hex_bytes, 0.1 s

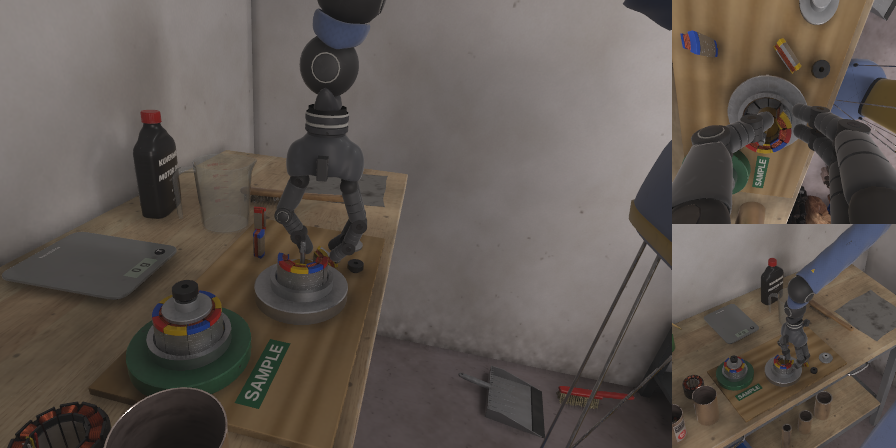R -2 301 554, 1 100 0, 100 -1 -7, 25, tips 0 -25 176, 15 20 177, -15 24 179. Camera 399, 3 43 90, 100 -7 0

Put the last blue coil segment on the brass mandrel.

88A7577A48017FC900C828008108008008008008007F57F4
